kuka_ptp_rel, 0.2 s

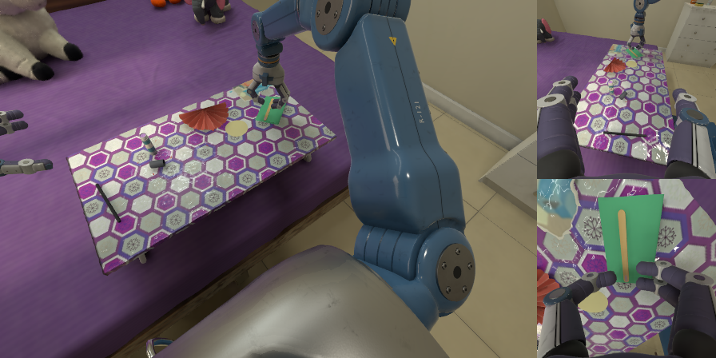R joints 126 22 65 -15 -59 130, 631 -408 220, 0 -1 -100, -77 -63 0, 24, tips 0 -21 129, 12 20 131, -12 19 131. L joints 143 20 87 56 -71 -30, 607 139 417, 14 -91 -38, -99 -16 1, 126, tips 0 75 145, 12 -74 147, -12 -74 147. Torso joints 504. Camera 132 -42 733, 43 -32 -84, -58 -81 1

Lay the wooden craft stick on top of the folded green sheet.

R: PTP_REL {A1 6.84, A2 0.73, A3 5.27, A4 -3.35, A5 1.82, A6 2.30}
R: GRIP(59.4)
R: SET_thumb({thumb_x 0.0, thumb_y -13.7, thumb_z 11.0})
R: SET_index({index_x 0.0, index_y 18.7, index_z 15.0})
R: SET_middle({middle_x 0.0, middle_y 17.9, middle_z 15.0})
L: PTP_REL {A1 0.15, A2 0.06, A3 0.17, A4 -0.05, A5 0.06, A6 -0.04}
